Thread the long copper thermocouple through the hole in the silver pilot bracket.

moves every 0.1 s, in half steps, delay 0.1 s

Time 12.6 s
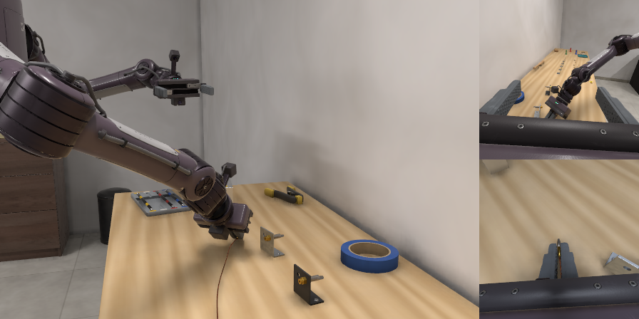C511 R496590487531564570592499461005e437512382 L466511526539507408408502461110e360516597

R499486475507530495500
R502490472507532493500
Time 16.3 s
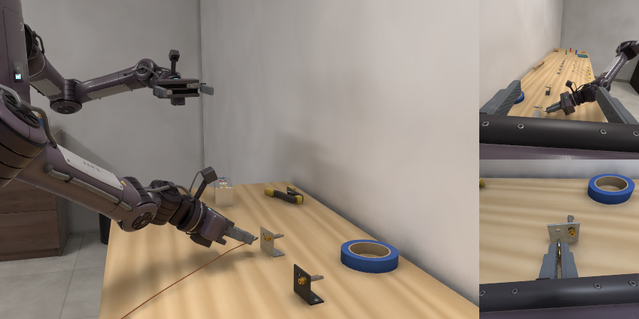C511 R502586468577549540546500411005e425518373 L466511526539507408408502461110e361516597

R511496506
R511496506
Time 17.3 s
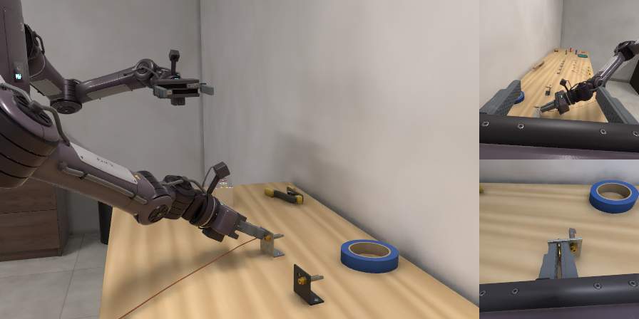C511 R508584471578549540546500411005e427519376 L466511526539507408408502461110e361516597

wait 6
R498498500500500500510
R498498500500500500506
hold
hold
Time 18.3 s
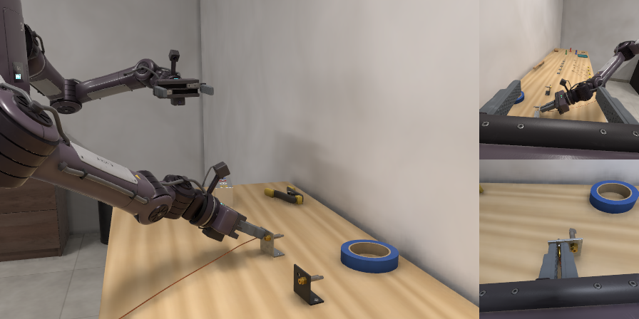C511 R508584471577549540546500411005e427519376 L466511526539507408408502461110e361516597

hold
hold
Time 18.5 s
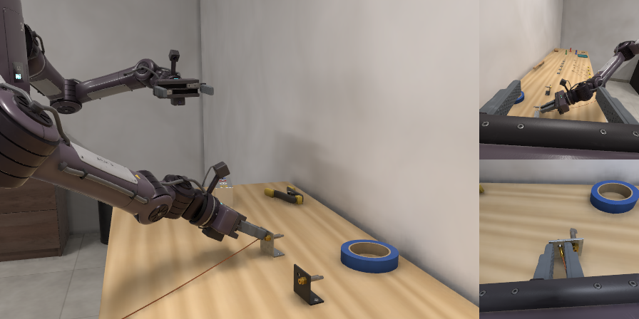C511 R508584471577549540546500411011e427519376 L466511526539507408408502461110e361516597

R498498498
R496494497
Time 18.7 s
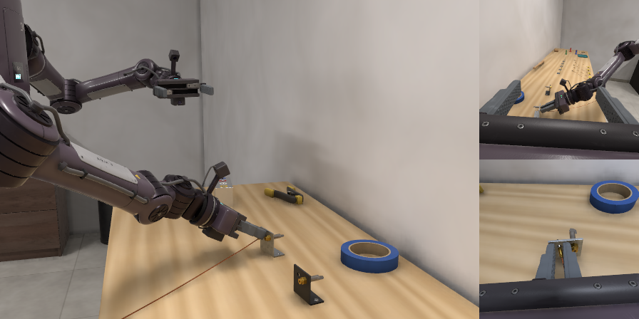C511 R508584471577549540546500411011e427519376 L466511526539507408408502461110e361516597

R491488496
R480480490500498502500
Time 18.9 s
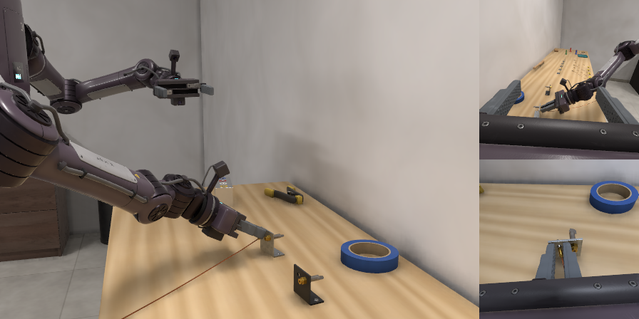C511 R507583471577549540546500411011e427519376 L466511526539507408408502461110e361516597

R465476479497496504523
R448482465497490505500e482458456
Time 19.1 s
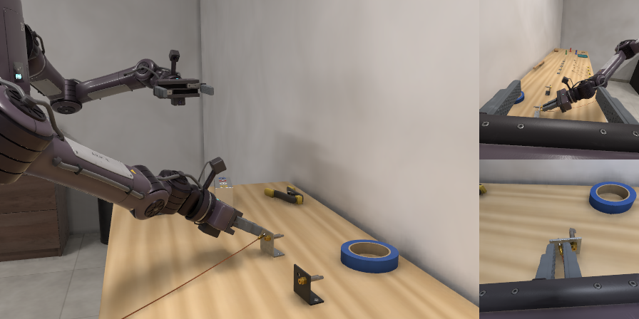C511 R505581469577550541547500412011e426517374 L466511526539507408408502461110e361516597

R433490456494484509500
R429496449491478513500
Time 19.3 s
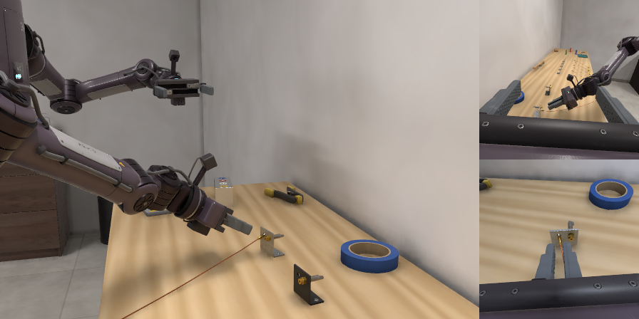C511 R498580465573553543551500414019e424513369 L466511526539507408408502461110e361516597

R432500454491478515500
R450502465494484511500
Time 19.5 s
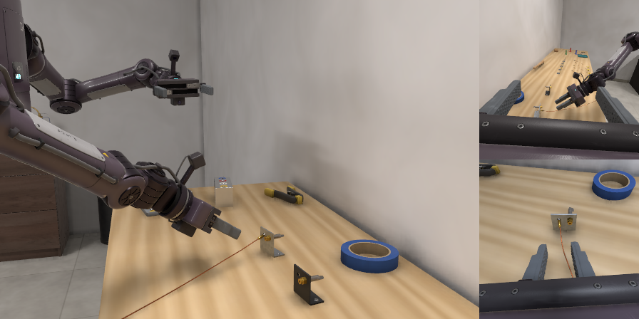C511 R491579459567558547558500418034e420507363 L466511526539507408408502461110e361516597

R471502480497490505500
R487502491
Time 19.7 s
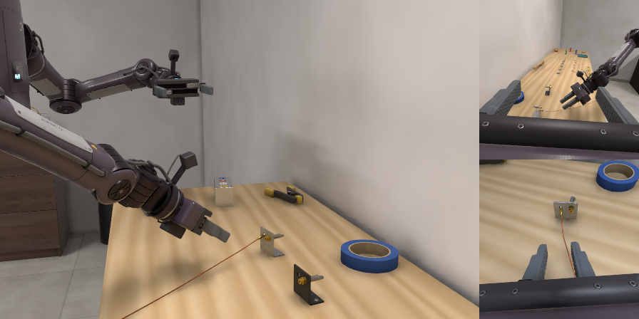C511 R486579456562561549562500421034e417502359 L466511526539507408408502461110e361516597

R496500499500498502500
R498498502
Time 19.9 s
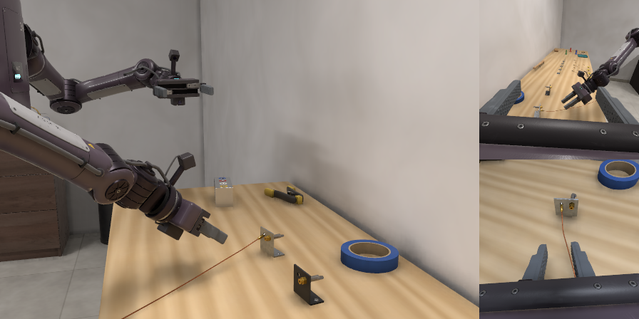C511 R485580456561561549563500422034e416501358 L466511526539507408408502461110e361516597

hold
R498500498500498500484
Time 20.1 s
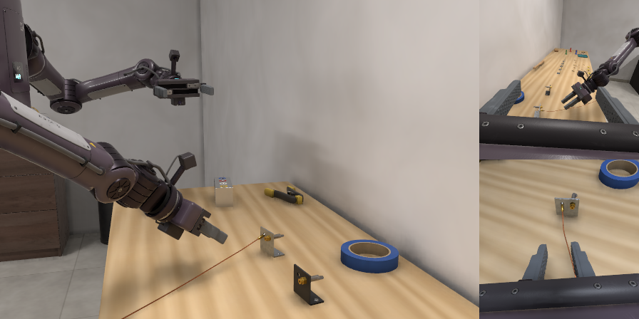C511 R485580456561562550563501422034e416501358 L466511526539507408408502461110e361516597

R499508494500496500500
R502520488498492500500
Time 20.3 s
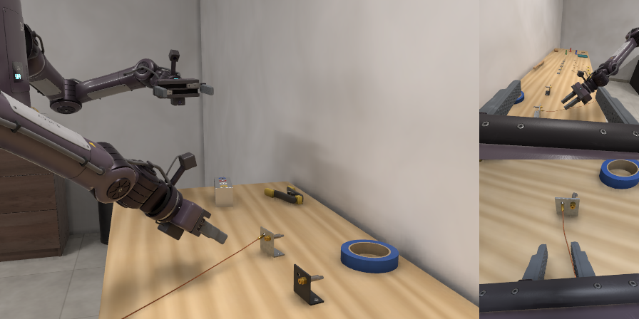C511 R485580456560562550564501423034e416501358 L466511526539507408408502461110e361516597

R504534480498486502500
R504540478497484504492
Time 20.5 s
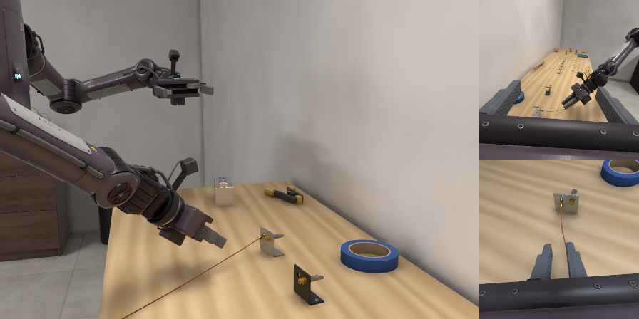C511 R486582455559562551566500424020e416501358 L466511526539507408408502461110e361516597

R502540482498486502500
R500534490500490502500
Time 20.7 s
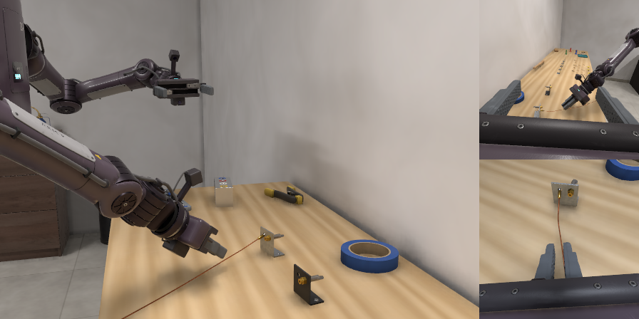C511 R487588452554564555571500430012e416501358 L466511526539507408408502461110e361516597

R499524496
R498514500
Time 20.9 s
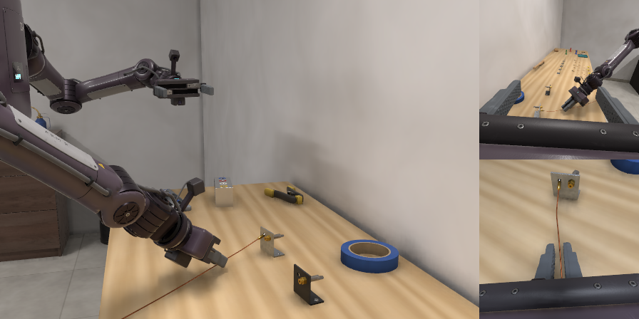C511 R487591451552564556573501432012e417502359 L466511526539507408408502461110e361516597

R498506500
hold
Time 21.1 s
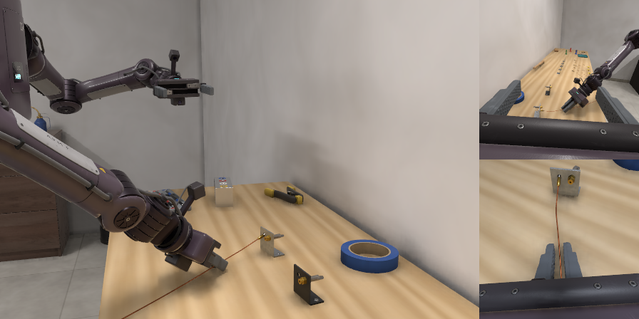C511 R487593451552564557573501432012e417503360 L466511526539507408408502461110e361516597

hold
R498498500498500500488
hold
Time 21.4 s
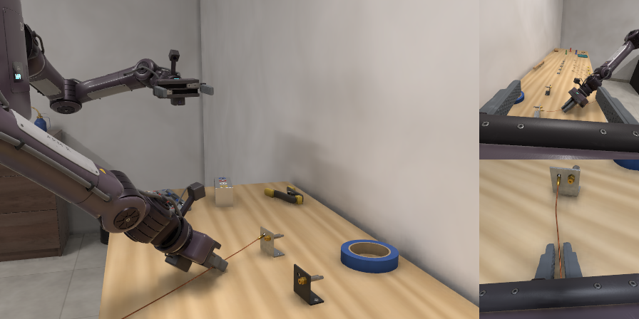C511 R487593451552564557573501432012e417503360 L466511526539507408408502461110e361516597

hold
hold
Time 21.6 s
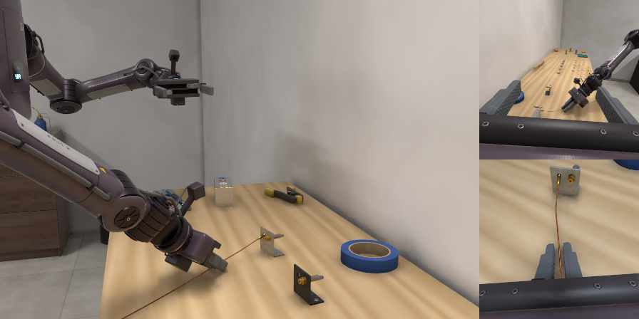C511 R487593451552565556573500432012e417503360 L466511526539507408408502461110e361516597

hold
hold
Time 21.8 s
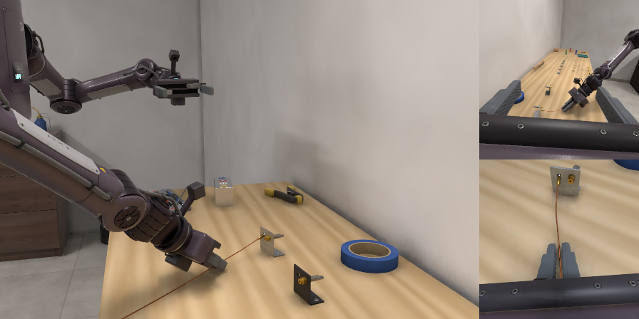C511 R487593451552565556573500432009e417503360 L466511526539507408408502461110e361516597

hold
hold
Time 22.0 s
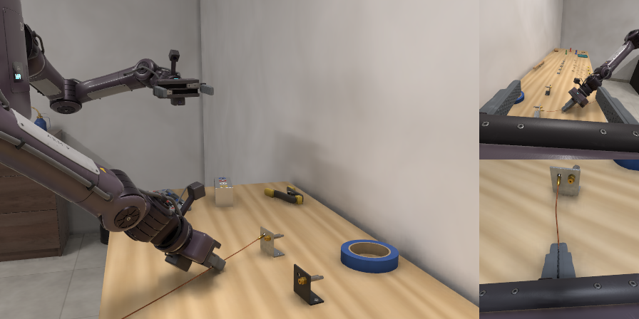C511 R487593451552565556573500432001e417503360 L466511526539507408408502461110e361516597

hold
hold
hold
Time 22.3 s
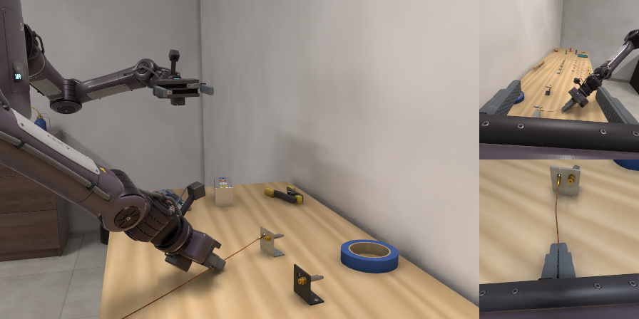C511 R487593451552565556573500432001e417503360 L466511526539507408408502461110e361516597

R498500502
hold
hold
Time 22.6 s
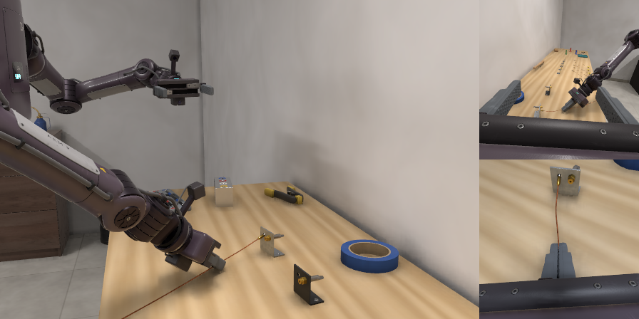C511 R487593451552564556573500432001e417503360 L466511526539507408408502461110e361516597

hold
R502496502
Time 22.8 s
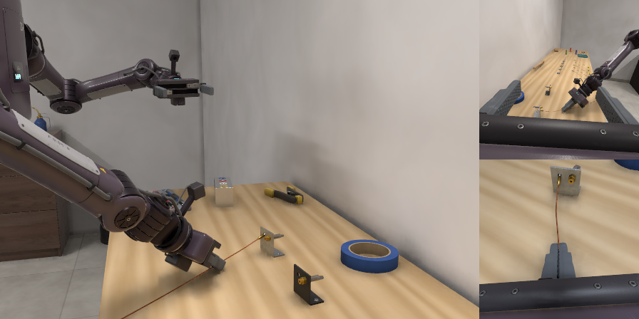C511 R487593451552564556573500432001e417503360 L466511526539507408408502461110e361516597

R505494505
R513490509
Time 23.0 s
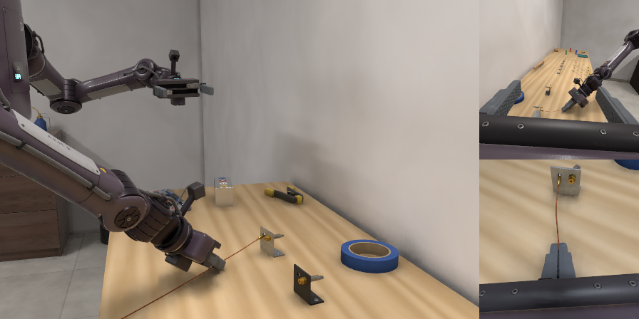C511 R487593451552565556573500432001e417503360 L466511526539507408408502461110e361516597

R518488512
R527488520
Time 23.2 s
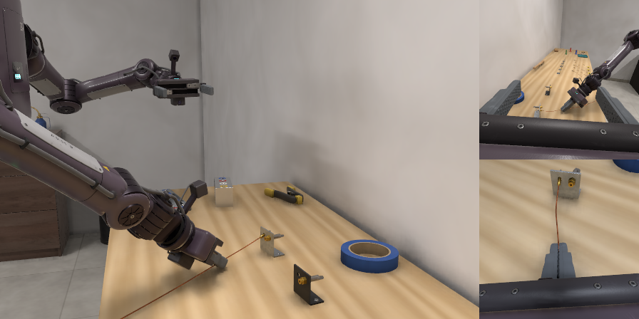C511 R488592452552564556573500432001e418504360 L466511526539507408408502461110e361516597

R533488527
R538488532
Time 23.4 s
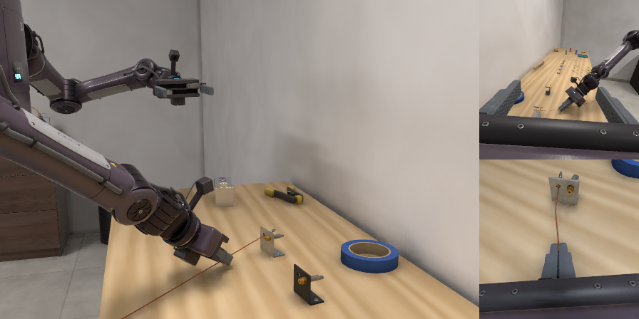C511 R490591453552565556573500432001e420505362 L466511526539507408408502461110e361516597

R542488537
R543486541
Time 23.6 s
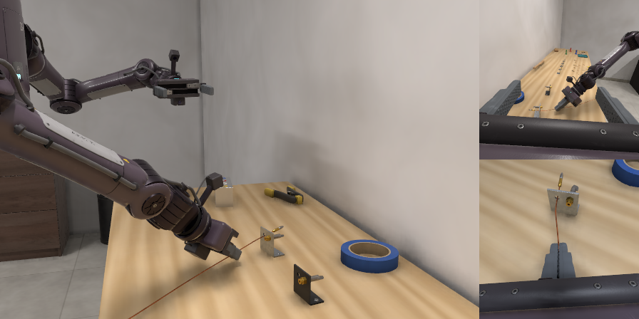C511 R495590457552565556573500432001e422506364 L466511526539507408408502461110e361516597

R537486540
R526488532
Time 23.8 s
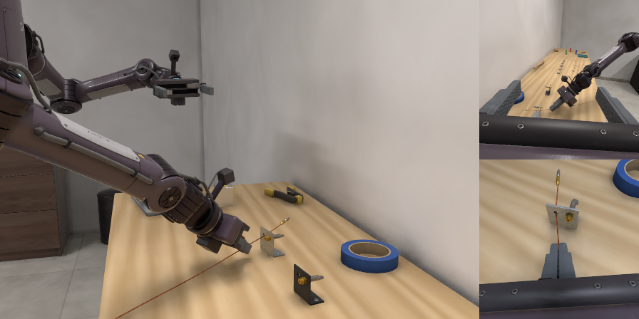C511 R501588462552564556573500432001e426508368 L466511526539507408408502461110e361516597

R514492519
R507494507
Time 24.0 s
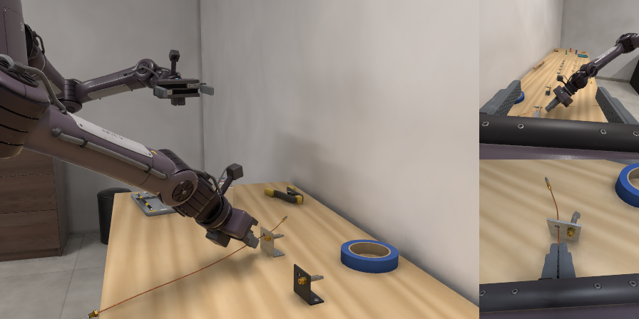C511 R504587466552565556573500432001e428509371 L466511526539507408408502461110e361516597

hold
hold
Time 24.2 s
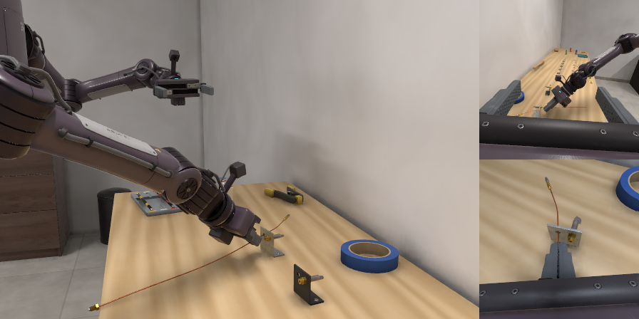C511 R505587467552565556573500432001e429510371 L466511526539507408408502461110e361516597

hold
hold
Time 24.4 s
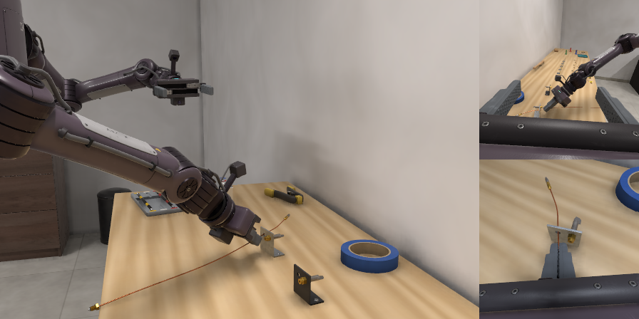C511 R505587467552565556573500432001e429510372 L466511526539507408408502461110e361516597

R498500500500500498519
hold
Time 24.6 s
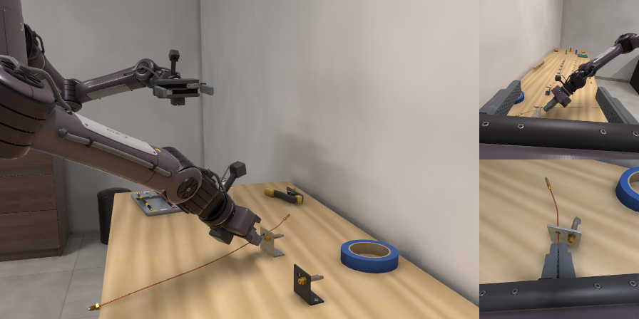C511 R505587467552565556573500432001e429510372 L466511526539507408408502461110e361516597

hold
hold
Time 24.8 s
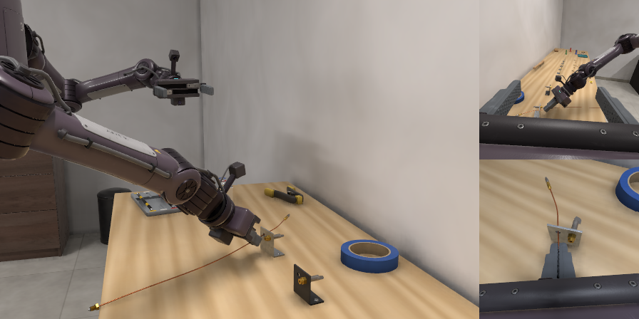C511 R505587467553564556573500432001e429510371 L466511526539507408408502461110e361516597

hold
hold
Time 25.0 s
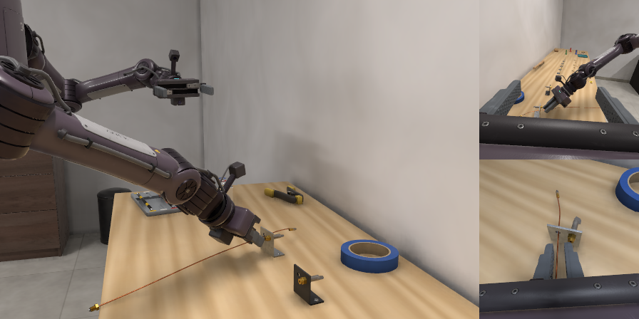C511 R505587467553564556573500432015e429510371 L466511526539507408408502461110e361516597

R498494498
R495486495
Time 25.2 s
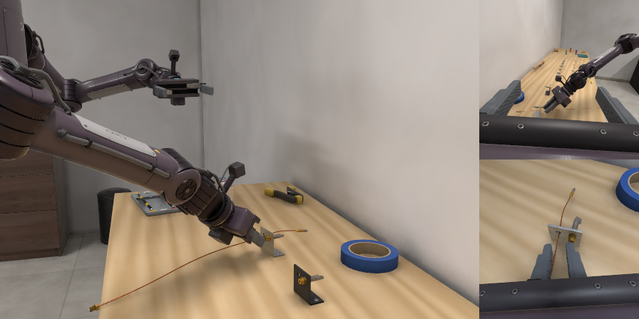C511 R505587467552564556573500432020e429510371 L466511526539507408408502461110e361516597

R488472489500500500520
R480456480
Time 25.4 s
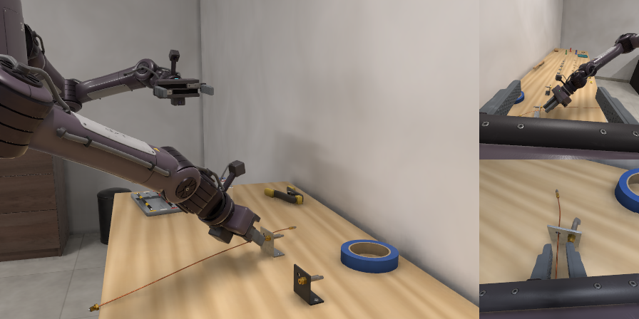C511 R505586467553564556573500432020e429509371 L466511526539507408408502461110e361516597

R469442469
R463432460
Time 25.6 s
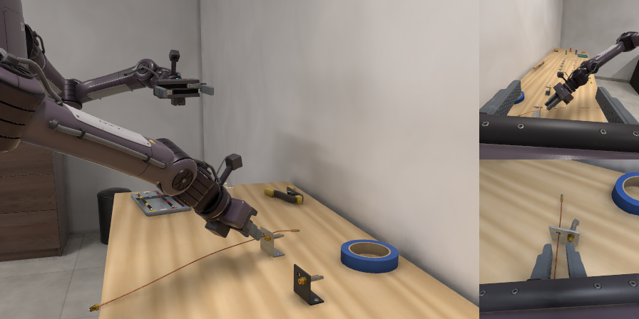C511 R503581465553564556573500432022e427506368 L466511526539507408408502461110e361516597

R460428457
R459432459
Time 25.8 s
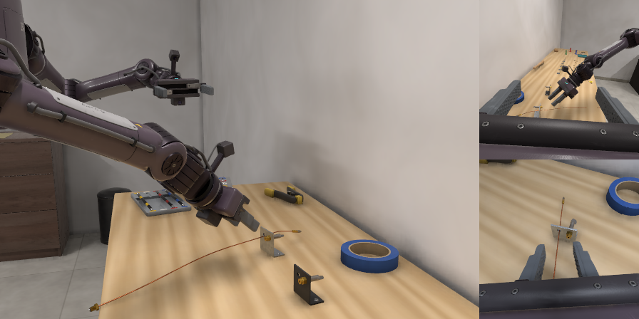C511 R499574461553564556573500432040e423501362 L466511526539507408408502461110e361516597

R468444467
R478462477
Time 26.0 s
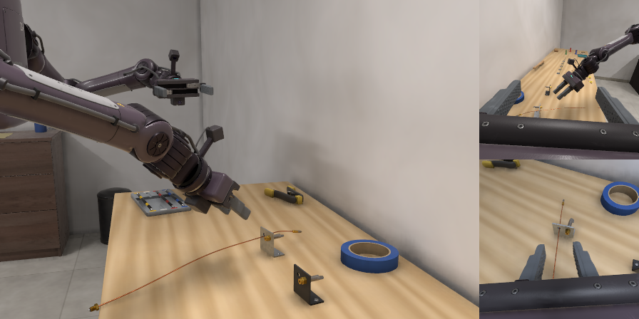C511 R495566456553564556573500432040e418495358 L466511526539507408408502461110e361516597

R486478487
hold
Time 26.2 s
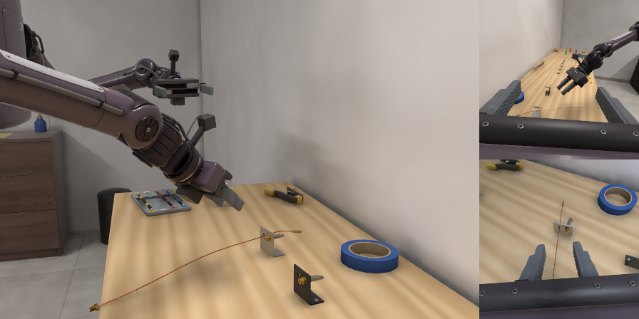C511 R492562453553564556573500432040e414492355 L466511526539507408408502461110e361516597

hold
hold
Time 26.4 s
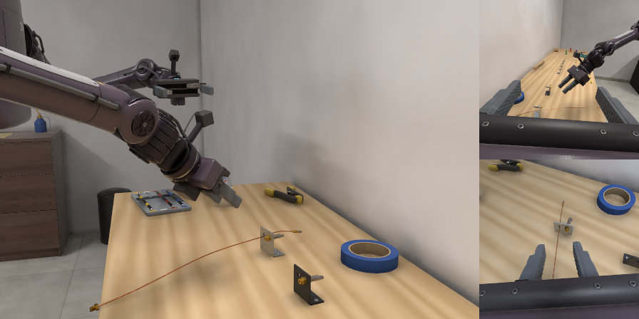C511 R491561452553564556573500432040e413491355 L466511526539507408408502461110e361516597

hold
hold
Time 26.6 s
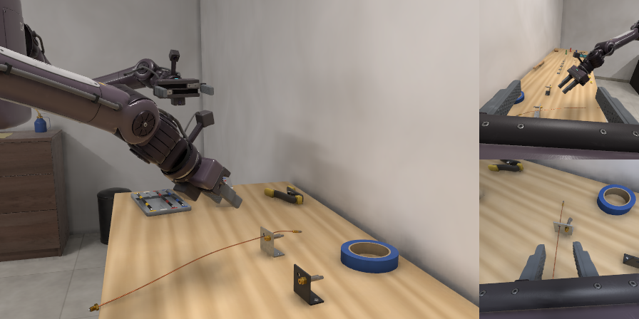C511 R492561453552564556573500432040e414491355 L466511526539507408408502461110e361516597

hold
hold
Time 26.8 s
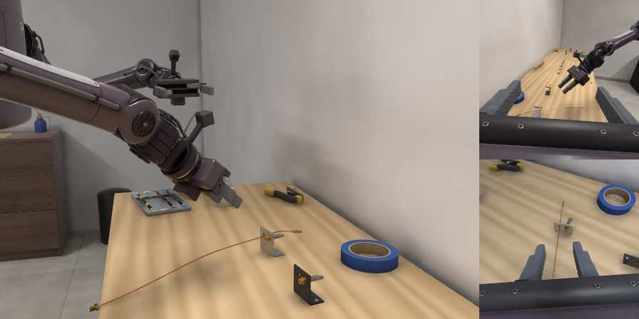C511 R491561453552564556573500432040e414491355 L466511526539507408408502461110e361516597

hold
hold
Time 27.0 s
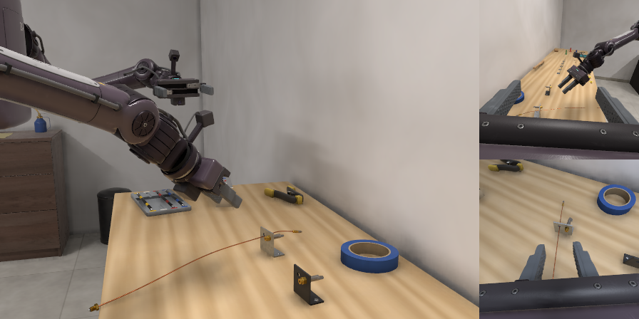C511 R491561453552564556573500432040e414491355 L466511526539507408408502461110e361516597

done
